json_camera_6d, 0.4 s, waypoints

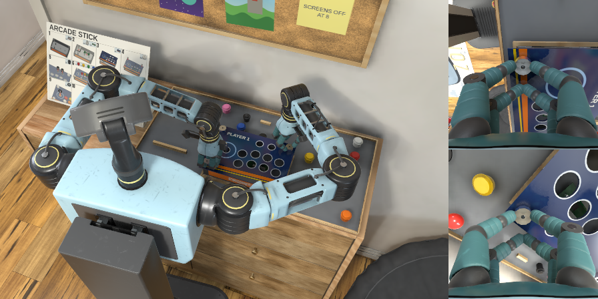R 210 -24 1428, 1 59 81, -92 33 -22, 17, tips 18 -17 130, 19 16 131, -19 5 126, -19 -5 126. L -41 39 1385, 2 59 80, 35 -76 55, 17, tips 18 16 130, 19 -17 131, -19 -5 127, -19 6 127. Base. Camera 1227, -1 -59 -81
{"right": {"position": [0.210, -0.024, 1.428], "rotation": [0.395, 0.737, -0.548, -0.919, 0.325, -0.224], "gripper": 0.017, "thumb": [0.018, -0.017, 0.130], "index": [0.019, 0.016, 0.131], "middle": [-0.019, 0.005, 0.126], "ring": [-0.019, -0.005, 0.126]}, "left": {"position": [-0.041, 0.039, 1.385], "rotation": [-0.937, -0.270, 0.222, 0.349, -0.757, 0.552], "gripper": 0.017, "thumb": [0.018, 0.016, 0.130], "index": [0.019, -0.017, 0.131], "middle": [-0.019, -0.005, 0.127], "ring": [-0.019, 0.006, 0.127]}, "base": [0.000, 0.000, 0.000]}

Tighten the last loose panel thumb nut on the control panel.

{"right": {"position": [0.230, -0.022, 1.425], "rotation": [-0.674, 0.603, -0.427, -0.738, -0.537, 0.407], "gripper": 0.002, "thumb": [0.018, 0.005, 0.120], "index": [0.019, -0.013, 0.114], "middle": [-0.019, -0.012, 0.116], "ring": [-0.019, 0.012, 0.116]}, "left": {"position": [-0.057, 0.050, 1.377], "rotation": [-0.104, -0.799, 0.592, 0.994, -0.093, 0.048], "gripper": 0.002, "thumb": [0.018, -0.003, 0.122], "index": [0.019, 0.015, 0.114], "middle": [-0.019, 0.014, 0.115], "ring": [-0.019, -0.013, 0.116]}, "base": [0.000, 0.000, 0.000]}
